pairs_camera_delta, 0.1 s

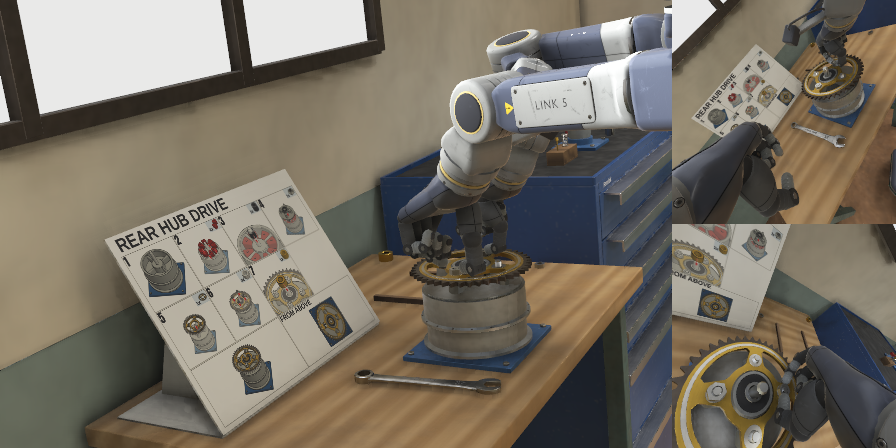R 224 47 1422, 13 96 24, -44 -16 88, 6, tips 14 32 107, 19 60 109, 6 45 62, -10 43 56, -22 42 51. L 139 60 1110, 13 96 24, 53 14 -83, 15, tips 18 -26 106, 17 -68 108, 6 -43 74, -10 -40 66, -21 -39 60. Base. Camera 544, -12 -96 -24

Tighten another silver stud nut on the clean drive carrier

R: position x=+1 y=+2 z=+1 rotation rx=+0.2 ry=+1.5 rz=+0.3 grip=+2 thumb thumb_x=-2 thumb_y=-2 thumb_z=+0 index index_x=-1 index_y=+2 index_z=+0 middle middle_x=+0 middle_y=+0 middle_z=+0 ring ring_x=+0 ring_y=+0 ring_z=+0 little little_x=+0 little_y=+0 little_z=+0 | L: position x=-1 y=+0 z=+0 rotation rx=-0.1 ry=+0.0 rz=+0.0 grip=+1 thumb thumb_x=+1 thumb_y=+0 thumb_z=+0 index index_x=+0 index_y=+0 index_z=+0 middle middle_x=+0 middle_y=+0 middle_z=+0 ring ring_x=+0 ring_y=+0 ring_z=+0 little little_x=+0 little_y=+0 little_z=+0 | base forward=+0 left=+0 turn_left=+0.0
